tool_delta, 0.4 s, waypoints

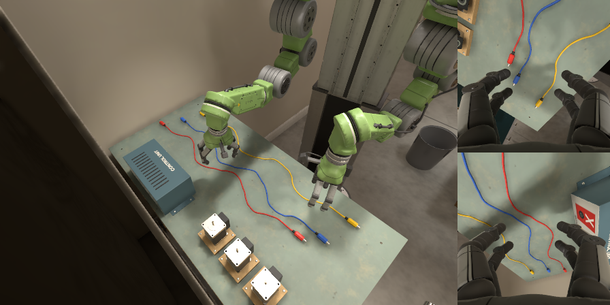R -91 678 566, -11 98 15, -95 -6 -30, 83, tips 18 -53 147, 18 46 147, -18 46 147, -18 -46 147. L 224 686 393, -15 98 -14, 34 19 92, 84, tips 18 53 147, 18 -46 147, -18 -46 147, -18 46 147. Base. Camera 814, -6 76 64, 100 8 0

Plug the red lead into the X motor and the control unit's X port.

R413544524490489483479t500514500i500492500m500492500r500507500 L508485511513507509479t500485500i500508500m500508500r500492500 B500500500
